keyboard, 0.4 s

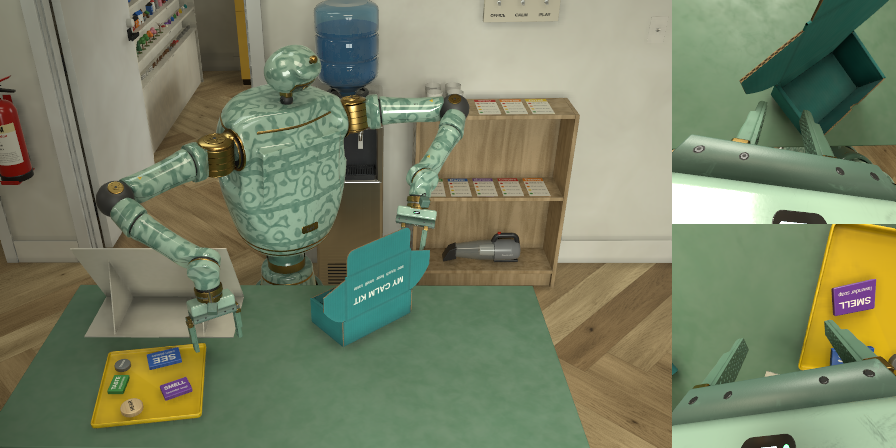R -328 1118 1402, 7 99 -12, -88 1 -48, 104. L 186 1053 1704, -19 81 -56, -98 -8 20, 45. Base. Camera 2002, -1 49 87, 100 3 0

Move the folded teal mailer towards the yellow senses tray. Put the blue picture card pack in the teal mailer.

R> a84 f13 w23 i3 e4 j2 L> d20 r24 w8 k7 e22 j1
